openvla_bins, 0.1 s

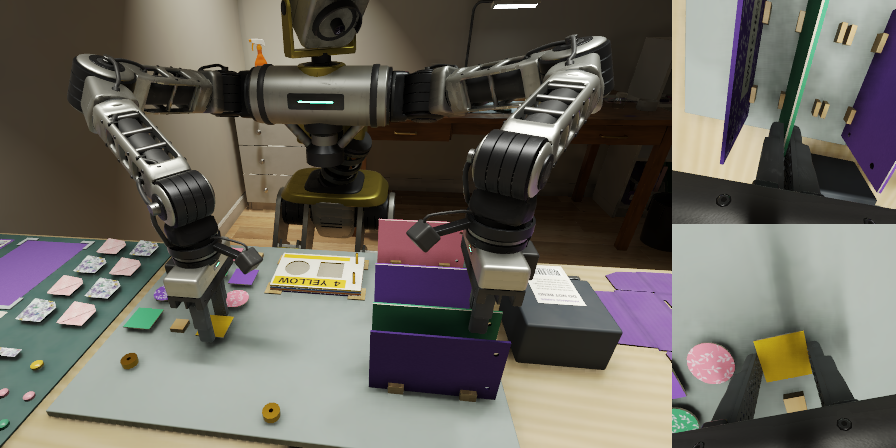R -187 149 587, 2 87 49, -13 49 -86, 43. L 179 121 484, 2 87 49, 13 -49 86, 3. Base. Camera 445, -2 -87 -49

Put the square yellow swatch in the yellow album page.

133 122 129 128 128 128 82 127 117 122 128 128 128 1 128 128 128
